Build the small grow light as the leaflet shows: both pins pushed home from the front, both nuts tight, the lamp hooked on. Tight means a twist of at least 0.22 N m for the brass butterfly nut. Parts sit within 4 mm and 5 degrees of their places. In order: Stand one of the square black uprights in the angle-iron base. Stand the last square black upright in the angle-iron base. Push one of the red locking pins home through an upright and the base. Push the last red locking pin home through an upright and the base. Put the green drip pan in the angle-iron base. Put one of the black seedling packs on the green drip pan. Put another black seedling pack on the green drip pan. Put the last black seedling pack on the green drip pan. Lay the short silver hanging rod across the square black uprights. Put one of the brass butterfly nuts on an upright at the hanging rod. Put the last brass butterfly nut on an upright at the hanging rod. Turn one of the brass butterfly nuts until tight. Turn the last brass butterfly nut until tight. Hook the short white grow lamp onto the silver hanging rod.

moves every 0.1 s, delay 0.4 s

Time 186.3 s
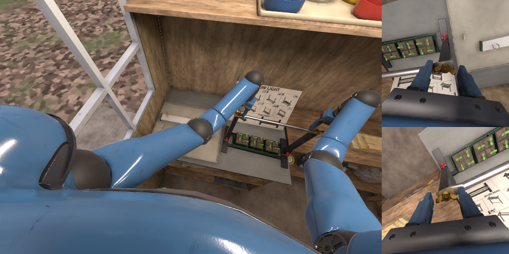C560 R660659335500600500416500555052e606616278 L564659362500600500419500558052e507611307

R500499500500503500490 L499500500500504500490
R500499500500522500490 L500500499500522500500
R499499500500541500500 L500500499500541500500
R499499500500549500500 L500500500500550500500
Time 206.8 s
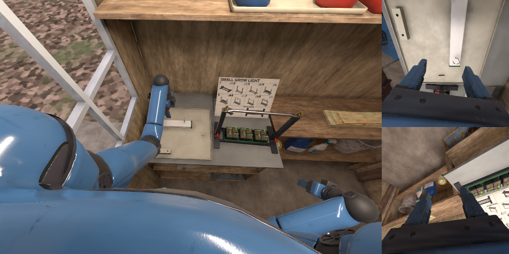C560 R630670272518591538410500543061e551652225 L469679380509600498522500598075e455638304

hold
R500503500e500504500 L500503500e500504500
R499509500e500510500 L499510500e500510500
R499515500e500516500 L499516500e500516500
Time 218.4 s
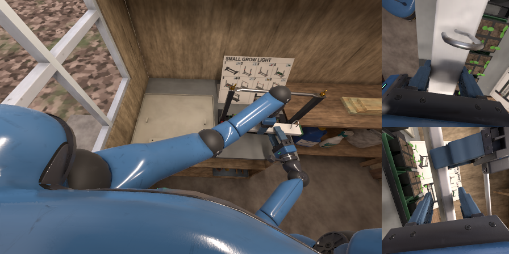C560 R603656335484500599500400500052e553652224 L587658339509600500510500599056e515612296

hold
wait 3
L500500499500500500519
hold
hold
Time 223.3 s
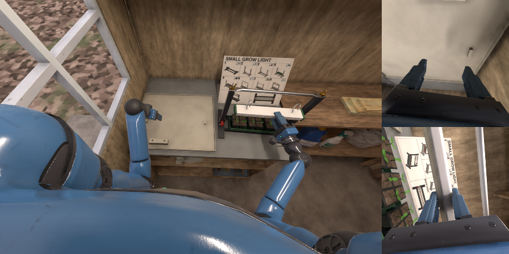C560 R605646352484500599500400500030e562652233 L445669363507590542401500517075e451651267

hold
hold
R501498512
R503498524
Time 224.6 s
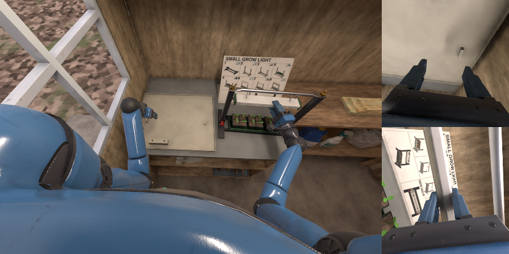C560 R607644369484499599501400500030e570649246 L440671366505591542401501510075e449651270

R499486495
R499490492
R499493490
R498496489
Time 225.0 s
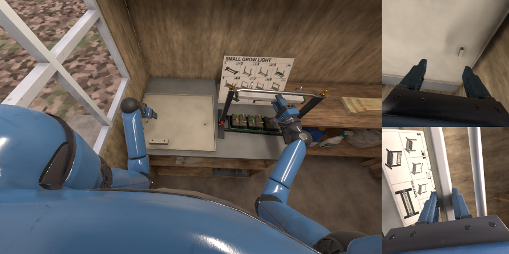C560 R607635371484500599501400500030e571648248 L440671366505591542401501510075e449651270

R498498489
R499500490
R499502492
R500506495
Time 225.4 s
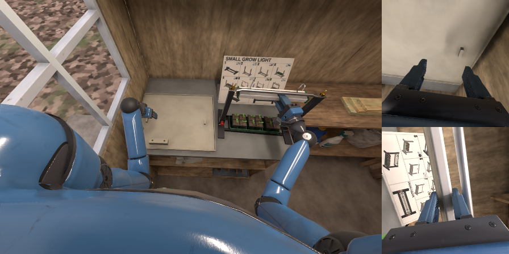C560 R607631368484500599500400500030e570649246 L440671366505591542401501510075e449651270

R500510498
R500512499
R499511499
R499507499
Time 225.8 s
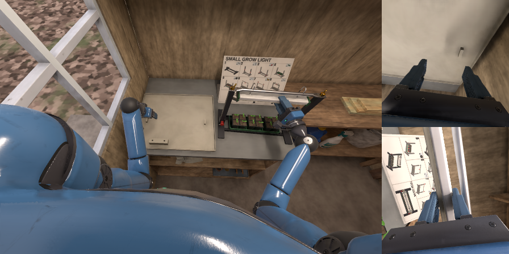C560 R606632363484500599500400500030e569650243 L440671366505591542401501510075e449651270

hold
R500499500
hold
R500499500500500500524
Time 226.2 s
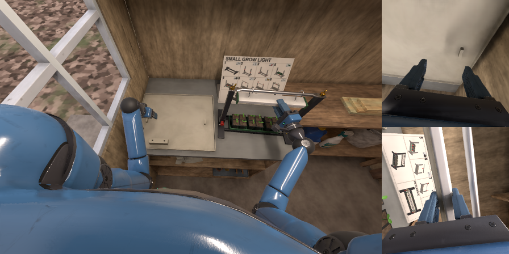C560 R606637363484500599500400500030e568650242 L440671366505591542401501510075e449651270

hold
hold
hold
hold
hold
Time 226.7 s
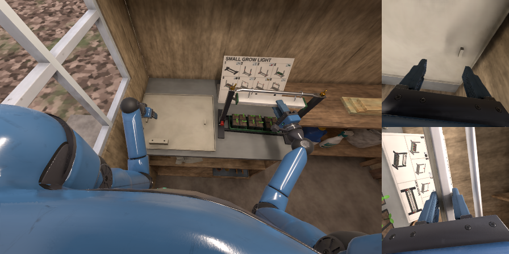C560 R606638363484500599500400500030e568650242 L440671366505591542401501510075e449651270

R500501498
R501500491
R503499483
R504499478
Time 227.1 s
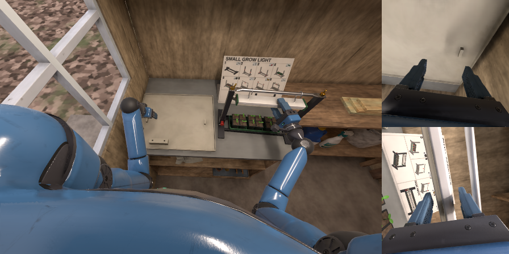C560 R606637363484500599500400500054e568650242 L440671366505591542401501510075e449651270

R504500474
R505500468
R506500461
R506500460
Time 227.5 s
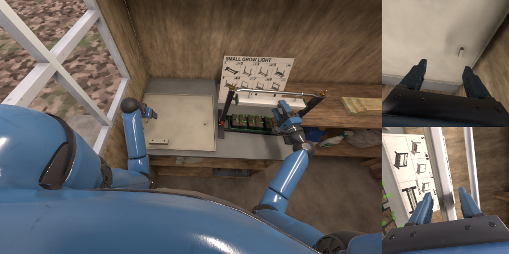C560 R607637359484500599500400500054e567651239 L440671366505591542401501510075e449651270

R506500463500500500500
R504499471
R503499480
R502500490
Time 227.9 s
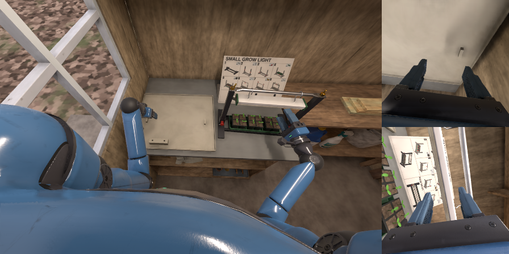C560 R609638345484500599501400500054e562652232 L440671366505591542401501510075e449651270

hold
R500500500
hold
hold
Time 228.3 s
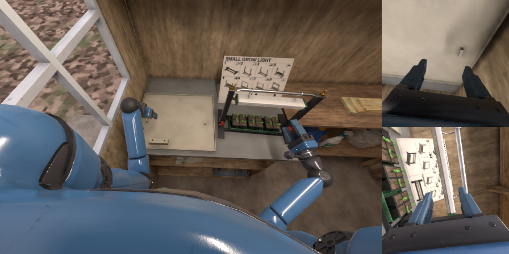C560 R611638332484500599501400500054e557652227 L440671366505591542401501510075e449651270

hold
hold
hold
hold
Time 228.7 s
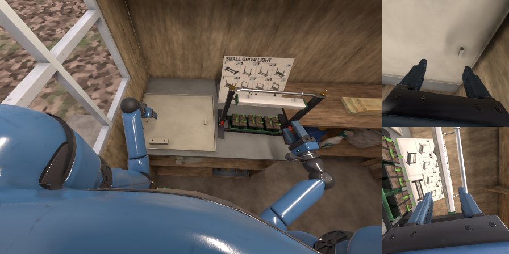C560 R611638331484500599501400500054e557652227 L440671366505591542401501510075e449651270

hold
hold
hold
hold
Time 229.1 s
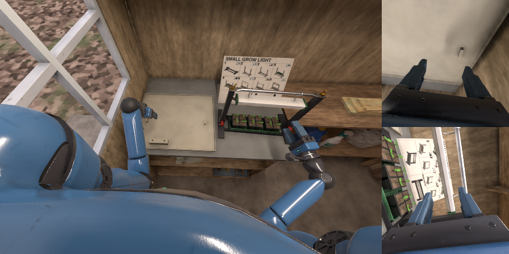C560 R611638331484500599501400500054e557652227 L440671366505591542401501510075e449651270

hold
hold
hold
hold
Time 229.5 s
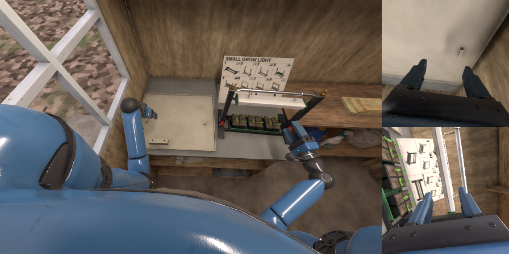C560 R611638331484500599501400500054e557652227 L440671366505591542401501510075e449651270

done
